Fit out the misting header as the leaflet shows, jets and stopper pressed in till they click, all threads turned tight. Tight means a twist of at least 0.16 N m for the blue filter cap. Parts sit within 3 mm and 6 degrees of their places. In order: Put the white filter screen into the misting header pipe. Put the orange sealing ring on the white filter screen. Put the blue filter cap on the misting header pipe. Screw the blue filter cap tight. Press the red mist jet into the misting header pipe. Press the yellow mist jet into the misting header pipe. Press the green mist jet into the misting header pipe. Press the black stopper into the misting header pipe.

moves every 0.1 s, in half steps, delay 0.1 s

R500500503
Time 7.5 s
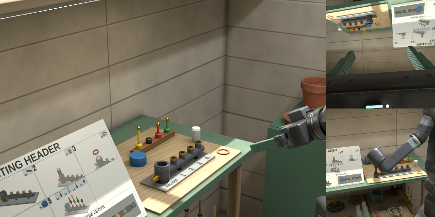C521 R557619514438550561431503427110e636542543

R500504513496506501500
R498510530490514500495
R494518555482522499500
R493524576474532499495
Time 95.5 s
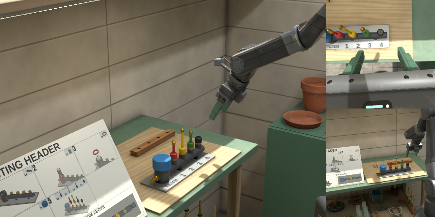C521 R540652638461588525554500584070e616546570

R502500499
hold
hold
hold
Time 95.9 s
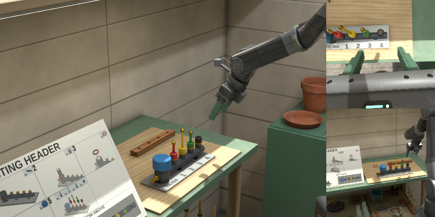C521 R540653638461588525554500584070e616546570

hold
hold
hold
hold
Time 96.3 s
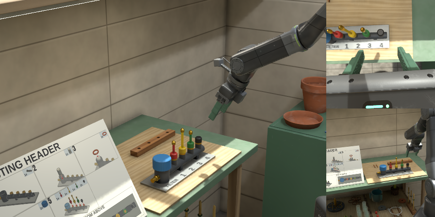C521 R540653638461588525554500584070e616546570

done
